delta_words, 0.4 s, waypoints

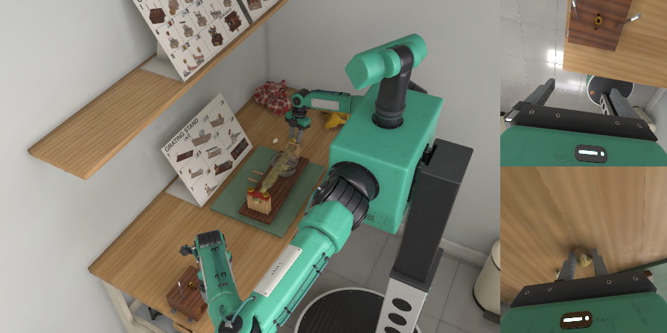R 128 1460 1689, -13 98 -14, 73 0 -68, 32. L -170 1282 805, 1 100 0, 51 0 86, 110. Base. Camera 1483, -4 69 72, 100 6 0

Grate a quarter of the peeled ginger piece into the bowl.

R right 1 down 7 tipaway 0 close 31 L right 0 tipaway 0 B500500500
